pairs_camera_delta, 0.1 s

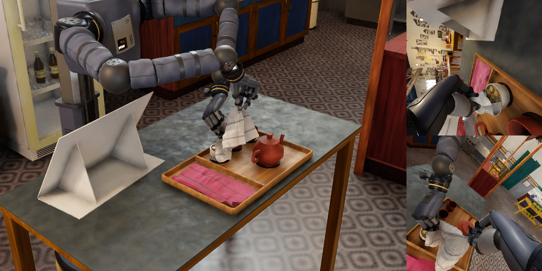R 123 -94 1604, 2 88 48, 65 -38 65, 0, tips 16 41 123, 26 50 126, 6 53 123, -10 43 56, -22 42 51. L 64 -5 1750, 43 90 -6, 75 -32 57, 0, tips 14 -39 125, 25 -49 125, 3 -47 125, -11 -43 56, -22 -42 51. Base. Camera 1710, 0 -89 -46

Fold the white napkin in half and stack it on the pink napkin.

R: position x=+10 y=+10 z=-9 rotation rx=+1.5 ry=+0.7 rz=-1.3 thumb thumb_x=+1 thumb_y=+14 thumb_z=-5 index index_x=-6 index_y=-11 index_z=-4 middle middle_x=+0 middle_y=-4 middle_z=-2 ring ring_x=+0 ring_y=+0 ring_z=+0 little little_x=+0 little_y=+0 little_z=+0 | L: position x=-6 y=-19 z=-11 rotation rx=+6.5 ry=-3.4 rz=+2.2 thumb thumb_x=+2 thumb_y=-21 thumb_z=-8 index index_x=-4 index_y=+9 index_z=-4 middle middle_x=+1 middle_y=+8 middle_z=-5 ring ring_x=+0 ring_y=+0 ring_z=+0 little little_x=+0 little_y=+0 little_z=+0
